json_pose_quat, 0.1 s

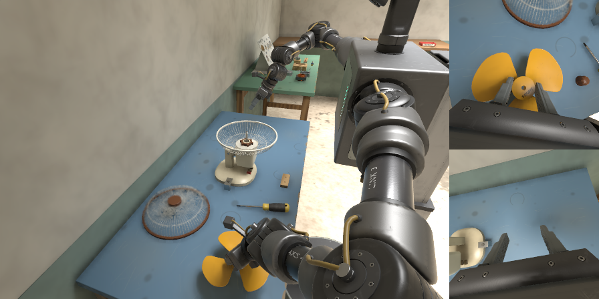R 520 -383 214, 54 5 -84, 9 -100 -1, 66. L 350 397 82, 46 -24 -85, -47 -88 0, 44. Base. Camera 206 800 728, 32 -78 -55, -93 -36 -3
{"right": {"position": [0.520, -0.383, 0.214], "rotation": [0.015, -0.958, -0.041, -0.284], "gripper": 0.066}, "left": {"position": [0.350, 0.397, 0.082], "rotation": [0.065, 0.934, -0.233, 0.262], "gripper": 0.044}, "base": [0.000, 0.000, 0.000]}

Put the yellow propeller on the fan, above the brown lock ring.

{"right": {"rotation": [0.015, -0.958, -0.041, -0.283]}, "left": {"position": [0.374, 0.364, 0.121], "rotation": [0.067, 0.932, -0.241, 0.261], "gripper": 0.034}}
